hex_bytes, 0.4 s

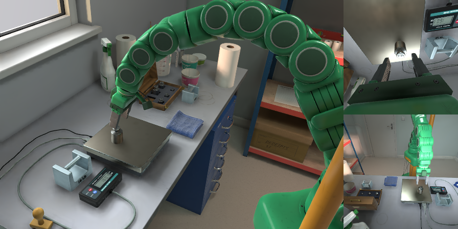R -146 624 866, -25 96 11, -41 0 -91, 58. Camera 783, 3 57 82, 100 -6 0

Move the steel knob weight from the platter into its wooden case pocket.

7FF7FC96F800800800620
